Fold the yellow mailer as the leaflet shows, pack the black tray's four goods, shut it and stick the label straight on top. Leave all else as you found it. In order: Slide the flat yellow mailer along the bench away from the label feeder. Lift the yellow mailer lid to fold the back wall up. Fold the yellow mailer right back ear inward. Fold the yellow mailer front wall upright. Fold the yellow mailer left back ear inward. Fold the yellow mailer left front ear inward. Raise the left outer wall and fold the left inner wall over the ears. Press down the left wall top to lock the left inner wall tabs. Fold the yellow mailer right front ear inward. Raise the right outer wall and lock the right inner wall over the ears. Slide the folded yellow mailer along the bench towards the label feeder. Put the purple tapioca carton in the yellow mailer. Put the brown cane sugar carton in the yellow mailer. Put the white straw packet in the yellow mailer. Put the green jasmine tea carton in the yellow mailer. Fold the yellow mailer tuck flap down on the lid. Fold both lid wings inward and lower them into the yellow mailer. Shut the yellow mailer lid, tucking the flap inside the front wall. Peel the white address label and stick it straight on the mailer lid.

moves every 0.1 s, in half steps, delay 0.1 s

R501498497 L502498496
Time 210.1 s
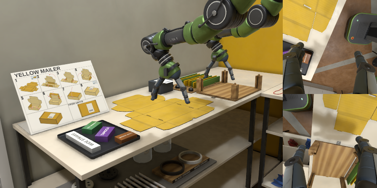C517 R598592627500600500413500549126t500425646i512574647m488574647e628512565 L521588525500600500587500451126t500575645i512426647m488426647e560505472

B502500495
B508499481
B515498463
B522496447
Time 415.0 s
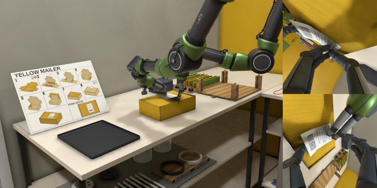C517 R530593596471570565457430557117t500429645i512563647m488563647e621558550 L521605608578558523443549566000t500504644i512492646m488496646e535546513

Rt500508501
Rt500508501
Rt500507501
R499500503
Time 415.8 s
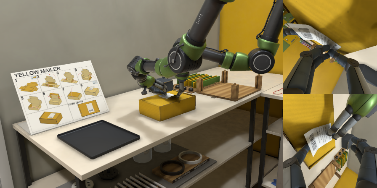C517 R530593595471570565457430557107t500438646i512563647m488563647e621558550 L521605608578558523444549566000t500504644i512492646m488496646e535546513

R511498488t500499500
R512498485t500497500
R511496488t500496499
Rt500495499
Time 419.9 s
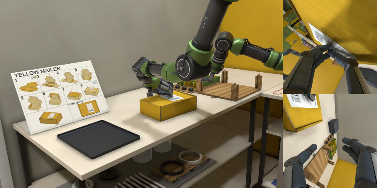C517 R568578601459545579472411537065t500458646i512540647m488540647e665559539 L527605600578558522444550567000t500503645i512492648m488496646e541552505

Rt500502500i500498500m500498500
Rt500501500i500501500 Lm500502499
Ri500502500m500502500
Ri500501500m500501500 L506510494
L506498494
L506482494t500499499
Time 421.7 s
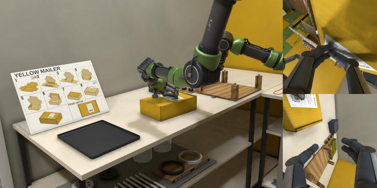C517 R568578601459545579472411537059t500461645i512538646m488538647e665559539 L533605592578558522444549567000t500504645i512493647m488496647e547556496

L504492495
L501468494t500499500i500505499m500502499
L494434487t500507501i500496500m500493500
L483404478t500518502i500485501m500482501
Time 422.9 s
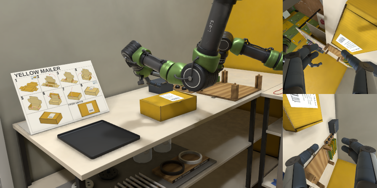C517 R568578601459545579472411537059t500461645i512538646m488538647e665559539 L516583572578559522444549566059t500539646i512462647m488463647e544557490

hold
hold
hold
hold
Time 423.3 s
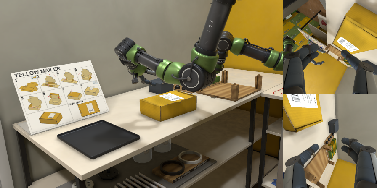C517 R568578601459545579472411537059t500461645i512538646m488538647e665559539 L511580567578559522444549567060t500539646i512462647m488462647e542557489

hold
hold
hold
R502498496
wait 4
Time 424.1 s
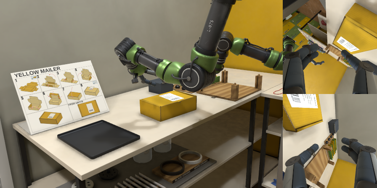C517 R568578601459545579472411537059t500461645i512538646m488538647e665559539 L511580567578559522444549567060t500539646i512462647m488462647e542557489

hold
hold
hold
hold
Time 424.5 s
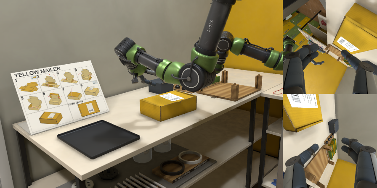C517 R568578601459545579472411537059t500461645i512538646m488538647e665559539 L511580567578559522444549567060t500539646i512462647m488462647e542557489

hold
hold
hold
hold
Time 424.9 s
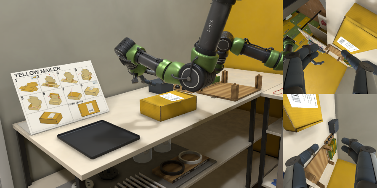C517 R568578601459545579472411537059t500461645i512538646m488538647e665559539 L511580567578559522444549567060t500539646i512462647m488462647e542557489

done
